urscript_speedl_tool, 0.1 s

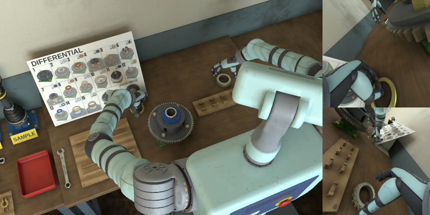R 270 1133 864, -2 100 0, -99 -2 15, 81, tips 13 -9 104, 18 84 106, 4 88 106. L -105 1184 741, 3 100 4, -55 5 -83, 0, tips 14 -29 89, 16 -45 90, 5 -37 57. Base. Camera 1180, -1 85 52, 100 1 0

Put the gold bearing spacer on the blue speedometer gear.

speedl(in_tool([0.000, 0.000, 0.000, 0.00, 0.00, 0.00]), a=5) # right
rq_move(0) # right
set_thumb([0.000, 0.000, 0.000]) # right
set_index([0.000, 0.000, 0.000]) # right
set_middle([0.000, 0.000, 0.000]) # right
speedl(in_tool([-0.002, -0.004, -0.048, 0.00, 0.00, 0.00]), a=5) # left
rq_move(255) # left
set_thumb([0.000, 0.000, 0.000]) # left
set_index([0.000, 0.000, 0.000]) # left
set_middle([0.001, -0.001, -0.015]) # left
set_base([0.000, 0.000, 0.00])
